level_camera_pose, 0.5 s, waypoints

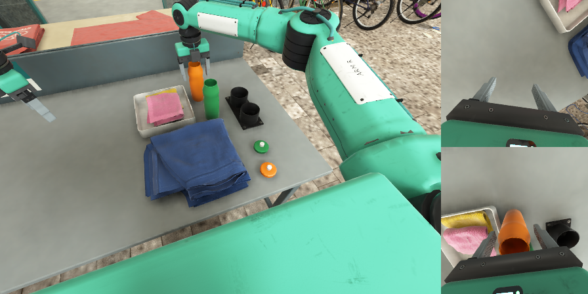R -96 427 650, 1 100 1, 94 -2 33, 84. L -497 357 375, 1 100 0, 84 -1 -55, 81. Base. Camera 542, 0 82 58, 100 0 0
R476607413501600501594498533084 L376589344501600500584499445081 B500500500

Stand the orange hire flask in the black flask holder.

R476610413501600501594498533084
